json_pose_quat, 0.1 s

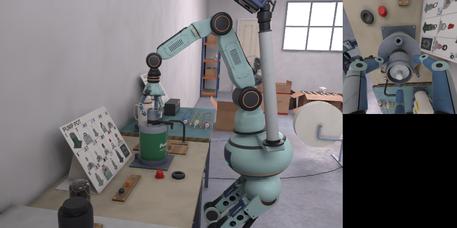R 426 46 257, 1 -1 -100, 74 -68 1, 61, tips 0 -38 147, 34 20 147, -33 19 146. Base. Camera 318 1403 582, 1 -97 -24, -100 -2 2
{"arm": {"position": [0.426, 0.046, 0.257], "rotation": [0.006, 0.916, 0.402, 0.005], "gripper": 0.061, "thumb": [0.000, -0.038, 0.147], "index": [0.034, 0.020, 0.147], "middle": [-0.033, 0.019, 0.146]}, "base": [0.000, 0.000, 0.000]}

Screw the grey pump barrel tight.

{"arm": {"position": [0.426, 0.045, 0.257], "rotation": [0.005, 0.916, 0.401, 0.005], "gripper": 0.054, "thumb": [0.000, -0.032, 0.147], "index": [0.030, 0.018, 0.147], "middle": [-0.032, 0.018, 0.146]}}
